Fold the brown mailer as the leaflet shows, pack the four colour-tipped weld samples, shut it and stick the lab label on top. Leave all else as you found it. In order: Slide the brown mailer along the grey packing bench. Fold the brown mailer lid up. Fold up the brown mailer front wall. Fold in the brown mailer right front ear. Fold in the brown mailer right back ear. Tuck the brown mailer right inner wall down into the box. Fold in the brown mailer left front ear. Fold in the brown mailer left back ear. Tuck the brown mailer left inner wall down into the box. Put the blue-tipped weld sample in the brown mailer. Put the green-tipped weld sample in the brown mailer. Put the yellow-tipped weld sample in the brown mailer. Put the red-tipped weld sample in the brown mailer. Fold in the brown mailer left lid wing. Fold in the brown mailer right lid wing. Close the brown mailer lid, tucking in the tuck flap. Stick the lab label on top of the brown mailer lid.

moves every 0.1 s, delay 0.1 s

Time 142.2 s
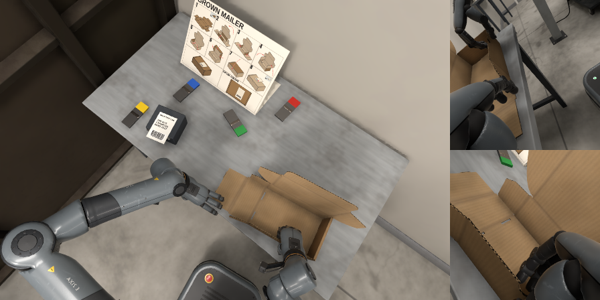C572 R549740246497599488526512596015t517531624i525563625m506562625r486564621e582725153 L475747280496600502411495545096t517537606i532370606m506369607r479369604e397652246

R500512500t500505500i500495500m500494500r500496500 L495512489
Rt500505500i500495500m500494500r500496500
Rt500505500i500499500m500494500r500496500
R500500499t500505500i500501500m500495500r500496500
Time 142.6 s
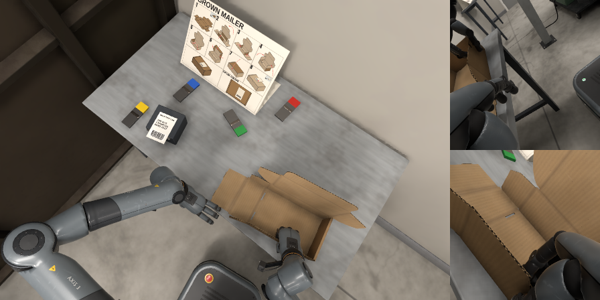C572 R549744246497599488526512596003t517537624i524558625m506555625r486559621e582726152 L473751276496600503413495550096t517537606i532370606m506369607r479369604e397653246

Ri500499500m500499500r500495500
Rt501514494i499489496m500496497r501492500
Rt503528486i498481492m500491494
Rt505537478i498476488m500488493
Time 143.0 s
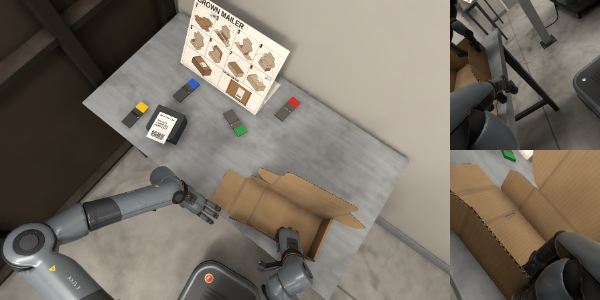C572 R549744246497599488526512596000t517540623i524557625m506553625r487552621e582726152 L473751276496600502413495550096t517537606i532370606m506369607r479369604e397653246

R500502501t505535479
R500504501i498476489r500499500
R500506500m500488494
R500507500t506535480
